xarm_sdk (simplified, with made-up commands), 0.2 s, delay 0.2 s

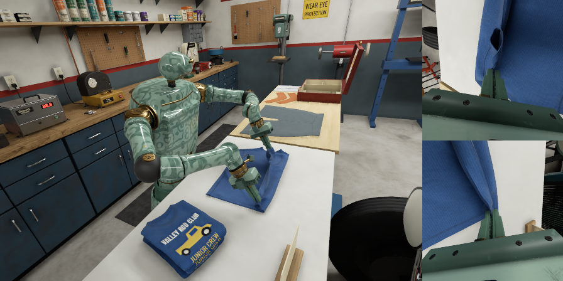R 629 -205 46, 52 1 -85, 85 0 52, 3. L 577 141 84, 46 -1 -89, -89 -1 -46, 3. Base. Camera 822 -821 631, -46 76 -45, 87 48 -8
right.set_servo_cartesian([629.2, -204.9, 46.3, 148.5, -0.5, 90.3])
right.set_gripper_position(22)
left.set_servo_cartesian([577.3, 141.4, 84.3, -152.6, -0.5, -89.8])
left.set_gripper_position(21)
base.move(0.0, 0.0, 0.0)

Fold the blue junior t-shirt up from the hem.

right.set_servo_cartesian([621.4, -204.8, 37.3, 147.1, -0.4, 90.4])
right.set_gripper_position(1)
left.set_servo_cartesian([560.0, 140.6, 60.8, -152.0, -0.3, -89.8])
left.set_gripper_position(1)
base.move(0.1, 0.0, 0.0)
